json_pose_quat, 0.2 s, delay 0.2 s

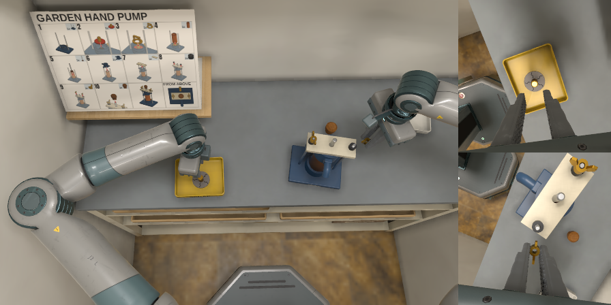R 565 -225 1033, 0 0 -100, 96 27 0, 17. L 530 253 936, 0 0 -100, 98 -18 0, 32. Base. Camera 208 165 1916, 35 -1 -94, -2 -100 0
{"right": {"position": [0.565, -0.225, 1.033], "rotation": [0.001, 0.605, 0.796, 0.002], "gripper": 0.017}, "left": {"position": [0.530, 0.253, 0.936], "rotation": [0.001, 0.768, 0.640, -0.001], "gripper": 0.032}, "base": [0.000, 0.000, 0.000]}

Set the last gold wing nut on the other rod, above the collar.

{"right": {"position": [0.554, -0.185, 1.059], "rotation": [0.000, 0.498, 0.867, 0.000], "gripper": 0.008}, "left": {"rotation": [0.002, 0.768, 0.640, -0.001]}}
